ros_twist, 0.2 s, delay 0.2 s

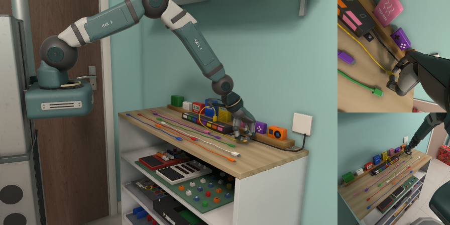R 685 -123 12, -7 -24 -97, 99 14 -10, 2, tips 18 34 106, 19 58 108, 7 45 64. Base. Camera 89 -1000 376, 31 92 -24, 95 -32 1

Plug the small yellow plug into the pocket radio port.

twist: {linear: {x: 0.000, y: 0.015, z: 0.153}, angular: {x: 0.00, y: 0.00, z: 0.00}}
gripper: {position: 0.000}
thumb: {thumb_x: 0.000, thumb_y: 0.000, thumb_z: 0.000}
index: {index_x: 0.000, index_y: 0.000, index_z: 0.000}
middle: {middle_x: 0.000, middle_y: 0.000, middle_z: 0.000}
cmd_vel: {linear: {x: 0.000, y: 0.000}, angular: {z: 0.00}}
